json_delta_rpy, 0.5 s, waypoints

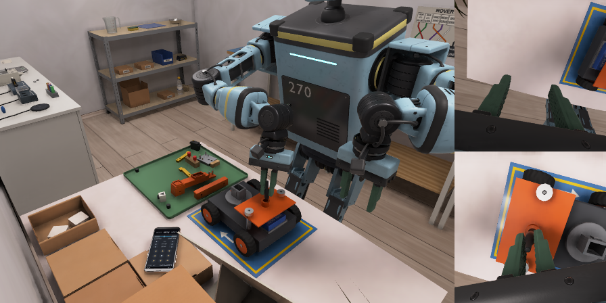R 408 104 963, 21 12 -97, 47 -88 0, 13. L 364 336 1052, 0 1 -100, 2 -100 -1, 55. Base. Camera 945 579 1517, -55 -66 -51, -76 65 -2

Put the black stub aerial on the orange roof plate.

{"right": {"position": {"x": 1.8, "y": -1.6, "z": -12.7}, "rotation": {"roll": -0.7, "pitch": -0.2, "yaw": 0.0}, "grip": 0.00}, "left": {"position": {"x": -0.1, "y": 0.1, "z": 0.1}, "rotation": {"roll": 0.1, "pitch": 0.1, "yaw": -0.4}}, "base": {"forward": 0.1, "left": 0.1, "turn_left": 0.0}}
